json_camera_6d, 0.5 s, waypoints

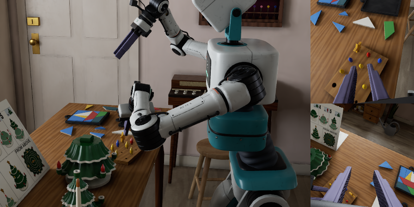R -150 -200 1685, -64 76 11, -19 -29 94, 52. L -98 111 1659, -19 58 79, 95 -7 29, 26. Base. Camera 689, 1 -96 -29
{"right": {"position": [-0.150, -0.200, 1.685], "rotation": [-0.746, -0.582, -0.324, -0.185, -0.287, 0.940], "gripper": 0.052}, "left": {"position": [-0.098, 0.111, 1.659], "rotation": [-0.226, -0.810, 0.542, 0.955, -0.074, 0.288], "gripper": 0.026}, "base": [0.000, 0.000, 0.000]}

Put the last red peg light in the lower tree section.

{"right": {"position": [-0.150, -0.200, 1.684], "rotation": [-0.745, -0.582, -0.324, -0.186, -0.286, 0.940], "gripper": 0.052}, "left": {"position": [-0.095, 0.109, 1.726], "rotation": [-0.164, -0.822, 0.546, 0.976, -0.053, 0.212], "gripper": 0.026}, "base": [0.000, 0.000, -0.001]}
